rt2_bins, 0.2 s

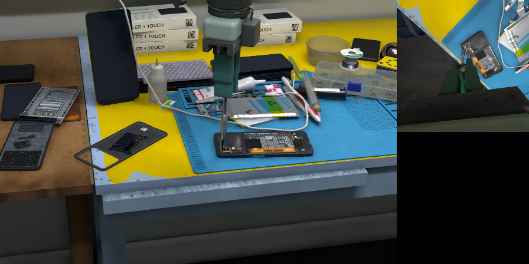R 647 -106 133, 0 -1 -100, 54 84 -1, 15. Camera 412 -1023 584, 18 85 -49, 98 -20 1

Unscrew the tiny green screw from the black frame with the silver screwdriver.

0 129 129 128 128 128 214 234
